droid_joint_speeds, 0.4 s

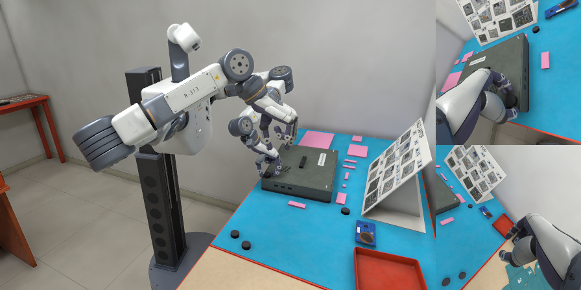R joints 148 77 -117 116 97 -79 29, 461 -340 337, 0 0 -100, 98 18 0, 15, tips 15 25 125, 15 68 125, 6 43 74, -10 41 66, -22 39 60. L joints 100 3 -109 121 65 -97 141, 396 -30 71, 0 -1 -100, -93 -36 1, 36, tips 15 -21 124, 24 -72 125, 6 -72 125, -10 -41 64, -21 -39 59. Torso joints 630. Base. Camera 520 -978 628, -30 86 -41, 95 30 -5

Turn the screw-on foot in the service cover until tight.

[0.00, 0.00, 0.00, 0.00, 0.00, 0.00, 0.00, 0.84, 0.000, 0.000, 0.000, 0.000, 0.000, 0.000, 0.000, 0.000, 0.000, 0.000, 0.000, 0.000, 0.000, 0.000, 0.000, -0.26, -0.13, 0.21, -0.36, 0.36, -0.49, 0.68, 0.63, 0.000, 0.000, 0.000, 0.000, 0.000, 0.000, 0.000, 0.000, 0.000, 0.000, 0.003, 0.003, 0.000, 0.000, 0.000, 0.000, 0.000, 0.000, 0.000]
